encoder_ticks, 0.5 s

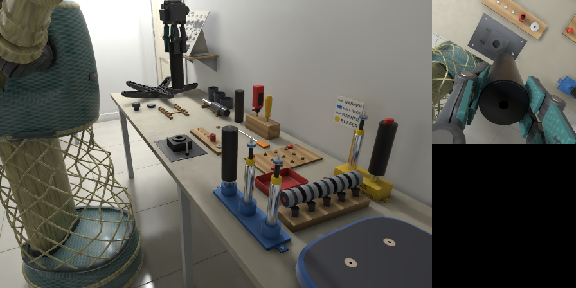R joints 128 33 76 121 122 81 35, 536 -9 431, -1 1 -100, 72 -70 -1, 47. Torso joints 601. Base. Camera 755 -1142 561, -6 91 -42, 100 6 0
3505,2427,2915,3422,3433,2975,2450,47,601,0,0,2048

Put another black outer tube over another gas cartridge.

3506,2538,2882,3372,3407,3044,2293,38,601,0,0,2048
